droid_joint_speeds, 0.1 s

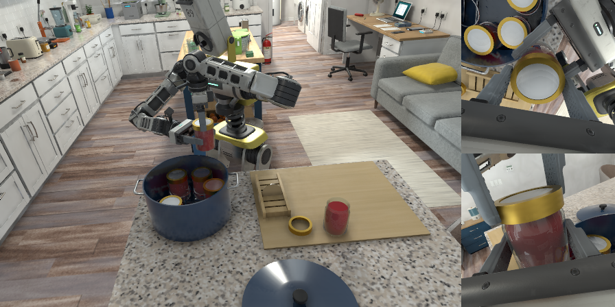R joints 55 17 -67 103 -62 29 -56, 350 176 1131, -16 99 0, 99 16 1, 70. L joints 114 47 -82 114 -64 105 -151, 352 169 1184, 0 0 -100, -68 -73 0, 72. Torso joints 464. Base. Camera 1036 888 1664, -64 -56 -53, -63 78 -7

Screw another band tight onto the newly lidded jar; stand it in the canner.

[0.00, 0.00, 0.00, 0.00, 0.00, 0.00, 0.00, 0.45, -0.04, -0.01, 0.05, -0.01, -0.01, 0.04, -0.27, 0.44, 0.000, 0.000, 0.000, 0.00]
